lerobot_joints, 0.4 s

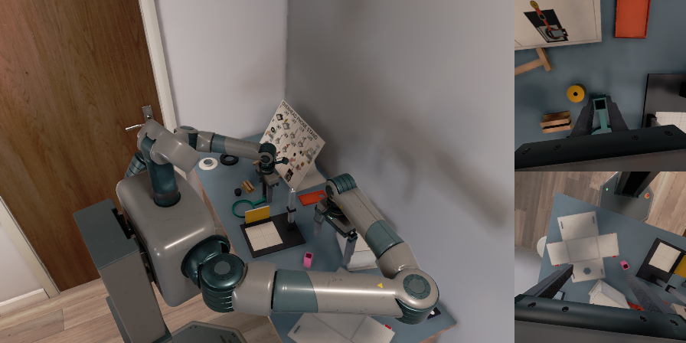R joints 89 43 -82 125 -86 96 -98, 489 -185 272, 0 0 -100, 0 100 0, 128. L joints 55 48 -71 96 66 -84 -141, 587 322 15, 0 0 -100, -10 -99 0, 28. Torso joints 738. Base. Camera -147 -739 1317, 41 63 -66, 83 -56 -2
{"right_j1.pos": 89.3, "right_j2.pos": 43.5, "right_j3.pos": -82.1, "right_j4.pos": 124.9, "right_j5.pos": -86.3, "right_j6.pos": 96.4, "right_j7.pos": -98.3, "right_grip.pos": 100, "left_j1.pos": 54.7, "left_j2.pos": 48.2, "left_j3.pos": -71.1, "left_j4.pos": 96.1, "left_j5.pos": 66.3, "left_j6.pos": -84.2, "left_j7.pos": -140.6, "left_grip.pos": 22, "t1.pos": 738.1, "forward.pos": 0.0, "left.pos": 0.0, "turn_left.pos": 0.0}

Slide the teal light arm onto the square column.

{"right_j1.pos": 89.3, "right_j2.pos": 43.5, "right_j3.pos": -82.1, "right_j4.pos": 125.0, "right_j5.pos": -86.3, "right_j6.pos": 96.4, "right_j7.pos": -98.3, "right_grip.pos": 100, "left_j1.pos": 56.8, "left_j2.pos": 49.2, "left_j3.pos": -70.2, "left_j4.pos": 98.8, "left_j5.pos": 68.3, "left_j6.pos": -87.2, "left_j7.pos": -139.6, "left_grip.pos": 14, "t1.pos": 738.2, "forward.pos": 0.0, "left.pos": 0.0, "turn_left.pos": 0.0}
